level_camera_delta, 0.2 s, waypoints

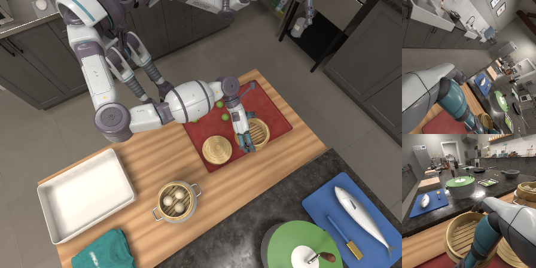R 238 835 352, 61 79 -7, -16 3 -99, 119, tips 22 -24 145, 30 142 146, 6 142 146. L 381 566 761, -28 32 -91, -94 -29 19, 119, tips 21 14 152, 30 -130 154, 6 -130 154. Base. Camera 996, 0 92 38, 100 0 0

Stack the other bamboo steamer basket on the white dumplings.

R460487466501501500500t500519506i499486505m500494501 L500501500500500500500t500500500 B500500500
